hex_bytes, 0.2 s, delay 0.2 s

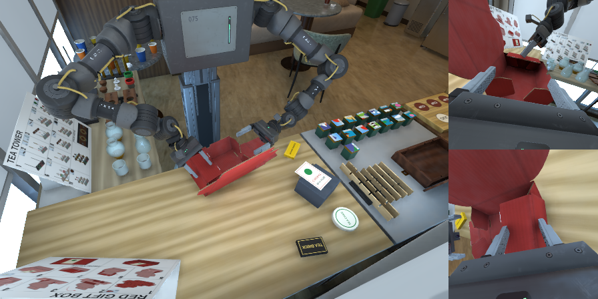R -81 701 533, 57 80 -21, -73 37 -57, 62. L 101 682 653, -83 9 -55, -55 0 84, 110. Base. Camera 787, 0 74 67, 100 -1 0

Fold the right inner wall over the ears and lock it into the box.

80080080080080080072878A7FD81580080080000A800800800
